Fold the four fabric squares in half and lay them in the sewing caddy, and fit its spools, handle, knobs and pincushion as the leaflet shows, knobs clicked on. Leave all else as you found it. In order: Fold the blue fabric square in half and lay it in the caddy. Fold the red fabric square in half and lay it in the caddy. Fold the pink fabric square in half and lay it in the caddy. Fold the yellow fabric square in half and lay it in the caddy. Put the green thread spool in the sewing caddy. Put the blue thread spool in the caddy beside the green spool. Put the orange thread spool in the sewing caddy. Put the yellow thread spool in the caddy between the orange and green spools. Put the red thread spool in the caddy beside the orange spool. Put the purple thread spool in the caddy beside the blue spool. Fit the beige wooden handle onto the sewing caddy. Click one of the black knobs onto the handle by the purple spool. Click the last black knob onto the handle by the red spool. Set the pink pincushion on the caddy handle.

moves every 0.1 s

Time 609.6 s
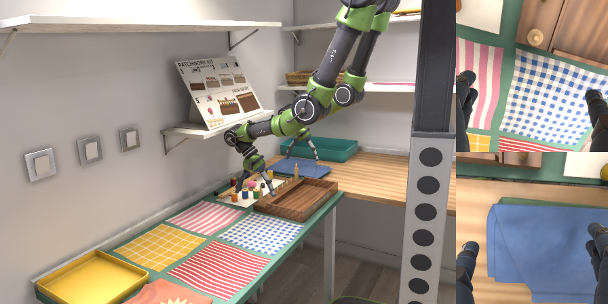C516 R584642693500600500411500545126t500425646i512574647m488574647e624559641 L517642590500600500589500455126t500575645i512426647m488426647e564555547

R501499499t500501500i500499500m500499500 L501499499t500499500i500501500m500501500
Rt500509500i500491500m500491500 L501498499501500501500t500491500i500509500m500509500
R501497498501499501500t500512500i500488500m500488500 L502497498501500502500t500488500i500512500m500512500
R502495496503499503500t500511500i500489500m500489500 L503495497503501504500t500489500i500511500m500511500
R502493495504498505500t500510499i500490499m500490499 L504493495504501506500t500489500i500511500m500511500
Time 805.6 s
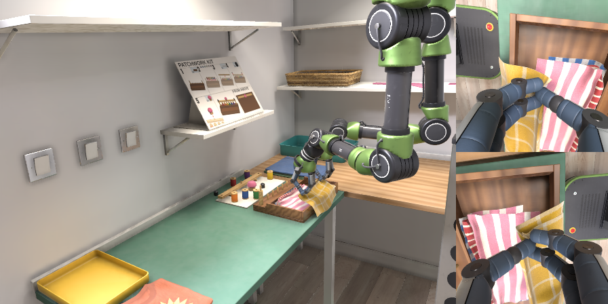C516 R592648631500600500580500440000t500495640i512506642m488499646e687590590 L566648593500600500420501560000t500513641i512504643m488506643e612591503

R482509514 L481509514
R483509512 L483509512
R485508511 L485508510
R489507508 L489507507
R493505506 L493505505
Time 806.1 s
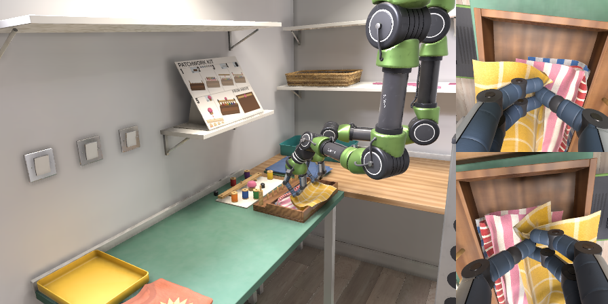C516 R585651636500600500580500440000t500495640i512506642m488499646e679591592 L559651598500600500420500560000t500513641i512504643m488506643e609591509

L496503503
hold
hold
hold
hold
R499500500 L500500500
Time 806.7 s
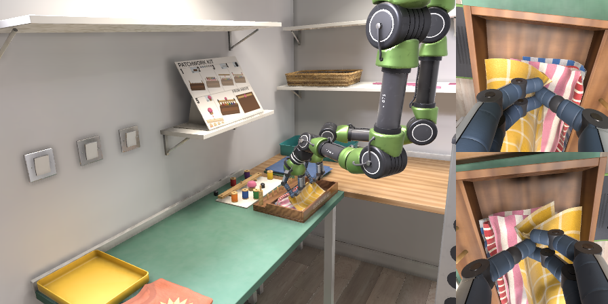C516 R585652637500600500580500440000t500495640i512506642m488499646e678591593 L558652599500600500420500560000t500513641i512504643m488506643e608591511

R498501501 L498501501
R495503503 L496503502
R494505504 L494505504
R491507505 L492507505
R490508506 L490508506
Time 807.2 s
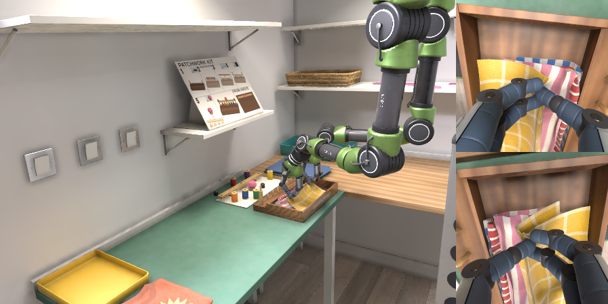C516 R582654639500600500580500440000t500495640i512506642m488499646e676591594 L556654601500600500420500560000t500513641i512504643m488506643e607590513

R489509507500501500500 L489509507
R489509508 L489509507
R490510508 L490510507500500501500
R490510507500500500500 L490511507
R491510506 L491510506
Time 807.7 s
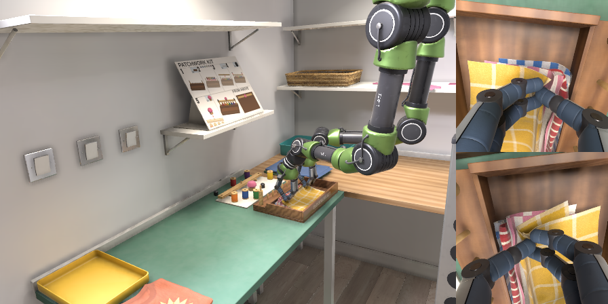C516 R577659642500600500580500440000t500495640i512506642m488499646e670590596 L551658604500600500420500560000t500513641i512504643m488506643e605590517

R492509505 L493509505
R495507504 L494507504
R497505503 L496505503
hold
hold
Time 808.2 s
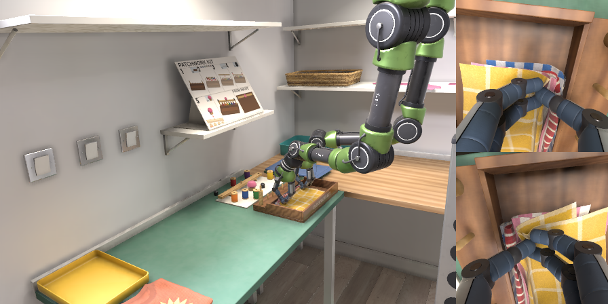C516 R575661643500600500580500440000t500495640i512506642m488499646e667590598 L549661606500600500420500560000t500513641i512504643m488506643e603589520

R500500500
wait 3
R501499499t500522486i500487493m500476484 Lt500477488i500518489m500517489
R501498499t500508496i500497499m500494494 L501499499t500489496i500501497m500500497
R502497499t500489503i500510503m500514500 L502498499t500504503i500482503m500480503
R502497498t500482505i500515504m500521501 L502497498t500510504i500477503m500475503
R502496498t500478506i500515504m500523502 L502496498t500514505i500475503m500473503
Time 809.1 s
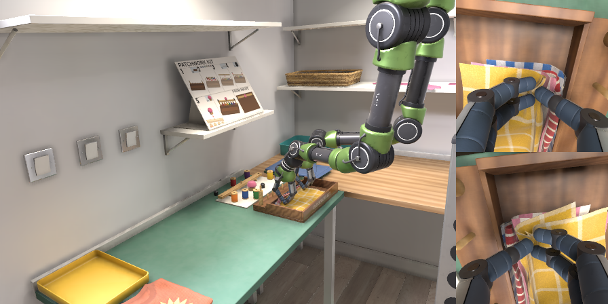C516 R575661643500600500580500440000t500493641i512511644m488505645e667590598 L549661606500600500420500560000t500512642i512496644m488497644e603589520

R502496498t500487503i500509502m500515501 L502496498t500509503i500486502m500485502
R502496498t500496501i500503501m500506501 L503496498500500499500t500503501i500494501m500494501
R503496498t500501500m500501500 L503496498
Rm500499500 Li500501500
R502497499
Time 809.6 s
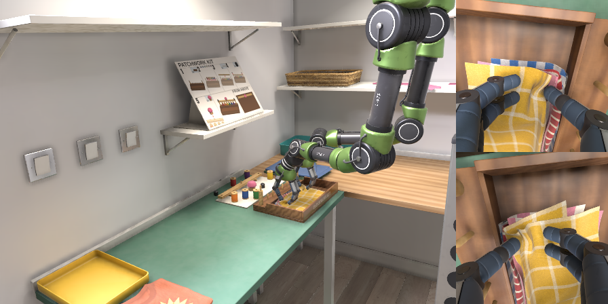C516 R576660643500600500580500440028t500477645i512522647m488522647e668590597 L550660605500600500420500560028t500523646i512478647m488478647e604590519

R501498499
hold
hold
R501497499 L500496500
R501494499 L500493500
R502488498 L499487500501500501500
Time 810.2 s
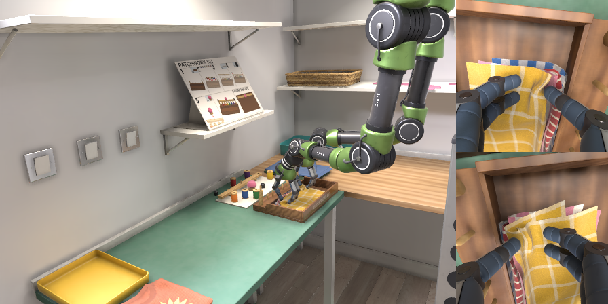C516 R576658643500600500580500440027t500478645i512522647m488522647e669590597 L550658605500600500420500560027t500523646i512479647m488478647e604590519

R502483498 L500483500
R503478497500499500500 L500477499
R504474496 L501473499
R505472496 L502471498
R506471496 L504471497
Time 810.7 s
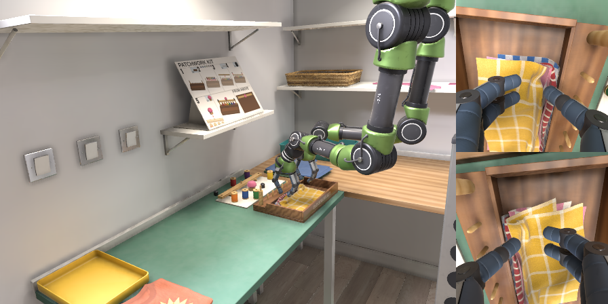C516 R577651642500600500580500440027t500478645i512522647m488522647e671590596 L550651605500600501420499560027t500523646i512479647m488478647e604590518

R506473495 L506473496
R506476495 L507476495
R505482496 L506482495
R504487497 L505487496
R503492498
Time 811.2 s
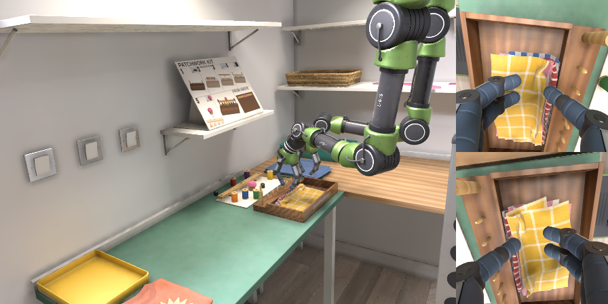C516 R579641640500600500580500440027t500478645i512522647m488522647e673591595 L552641604500600501420499560027t500523646i512479647m488478647e606590516

hold
hold
hold
hold
R503501499
R506502500500501500500
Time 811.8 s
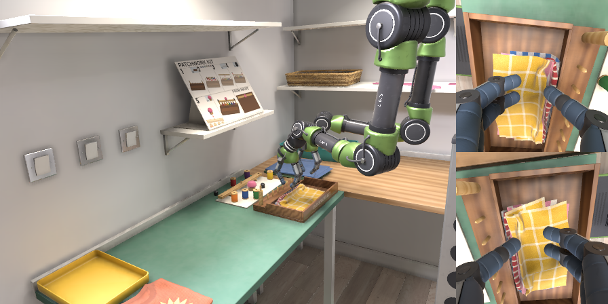C516 R580641640500600500580500441027t500478645i512522647m488522647e673591595 L552640603500600501420499560027t500523646i512479647m488478647e606590516

R512505500500502500500
R517508501499502499500
R521513502499503499500 L501499499
R523516502499503498500
R523519502
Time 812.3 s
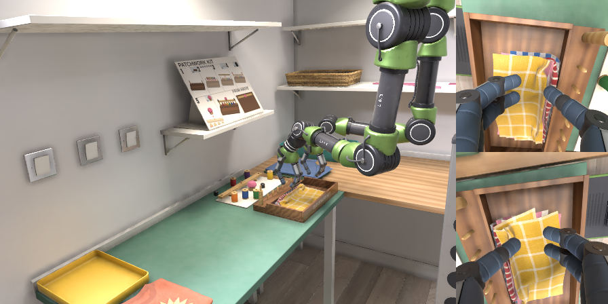C516 R587645641501600499578498438027t500478645i512522647m488522647e677591593 L552640603500600501420499560027t500523646i512479647m488478647e606590516

R521520501499502498500
R517521501499502499500
R513522500
R509523500
R505524500
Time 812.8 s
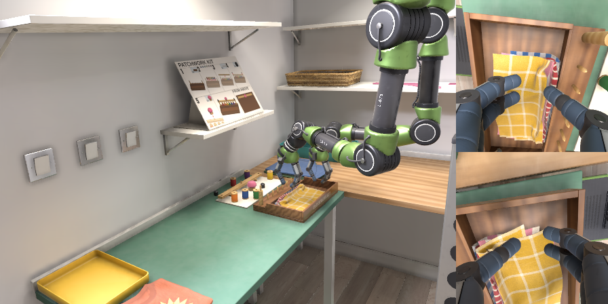C516 R593654641503600497577496436027t500478645i512522647m488522647e681591591 L552640603500600501420499560027t500523646i512479647m488478647e606590516

R503522500
R501520499
R501516499
R500512499
hold
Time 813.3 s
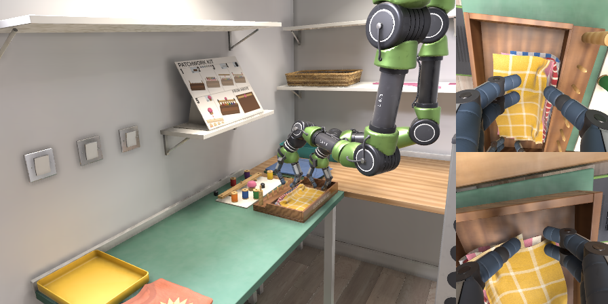C516 R593661641503600497577496436027t500478645i512522647m488522647e681591592 L552640603500600501420499560027t500523646i512479647m488478647e606590516

hold
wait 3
R501500499
R501501500
R501502500
hold
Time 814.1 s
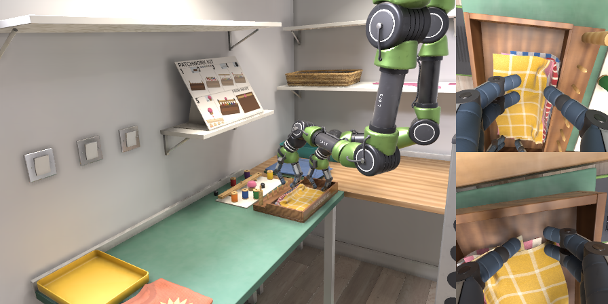C516 R593662641503600498577496436027t500478645i512522647m488522647e681591592 L552640603500600501420499560027t500523646i512479647m488478647e606590516

R500501499
R500501499
R500502499
R501502499
R501502499
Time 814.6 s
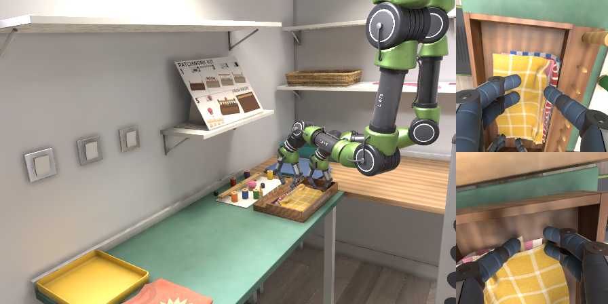C516 R593663641503600498577496436027t500478645i512522647m488522647e680591592 L552640603500600501420499560027t500523646i512479647m488478647e606590516

R501502499
R501502499
R501503499
hold
R501499499
R501499499t500499501
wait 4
Rt500505500i500495500m500495500
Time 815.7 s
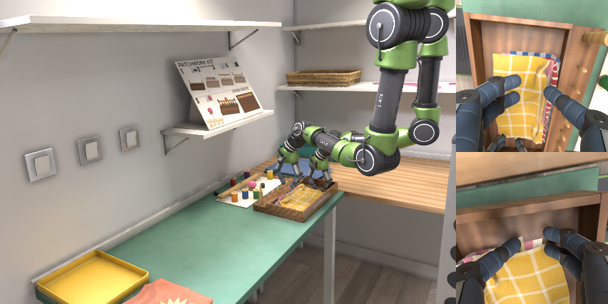C516 R593663641502600498577497436027t500478646i512522647m488522647e680591592 L552640603500600501420499560027t500523646i512479647m488478647e606590516

R501501499
Rt500506500i500495500m500495500
Rt500505500i500495500m500495500
Rt500505500i500495500m500495500
R501501499t500505500i500495500m500495500
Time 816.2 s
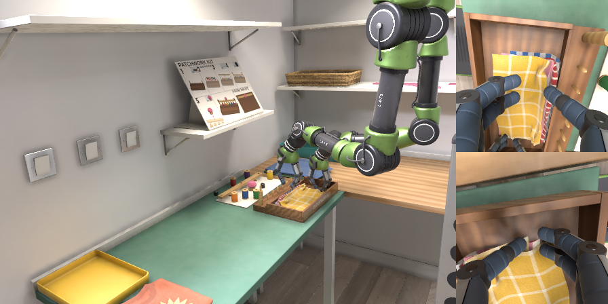C516 R593663641502600498577497436012t500485646i512515647m488515647e680591592 L552640603500600501420499560027t500523646i512479647m488478647e606590516

Ri500495500m500495500
Rt500513494i500489496m500489496
Rt500525486i500480490m500480490
Rt500524486i500481490m500480490
R500500500t500511494i500491496m500489495
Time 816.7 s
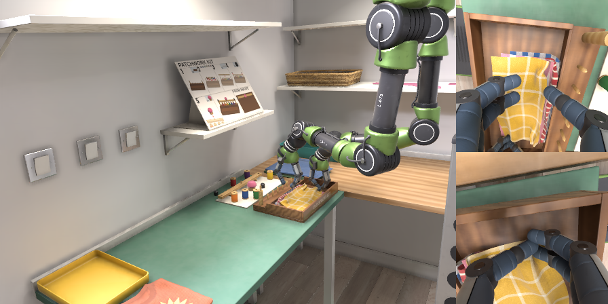C516 R593664641503600497577496436000t500500640i512503643m488505643e680591592 L552640603500600500420499560027t500523646i512479647m488478647e606590516

Rt500504498i500495498m500494498
R501501499t500501501i500497500m500498500
Rt500499501i500499500m500499500
R501501499t500498502i500500501m500501501
Rt500497502i500501501
Rt500497502i500502501m500502501
Rt500497502m500503502
Rt500497502
Rt500496502i500502501
R501502499
Rm500503502
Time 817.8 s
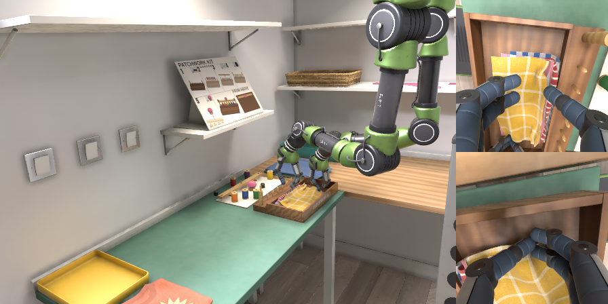C516 R593664641502600498577497436000t500495644i512507646m488505645e680591592 L552640603500600501420499560027t500523646i512479647m488478647e606590516

R501501499
Rm500504502
hold
hold
Rt500498501
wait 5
R501499499
R501497499
R501494499501501499500
R501491499
R501490500
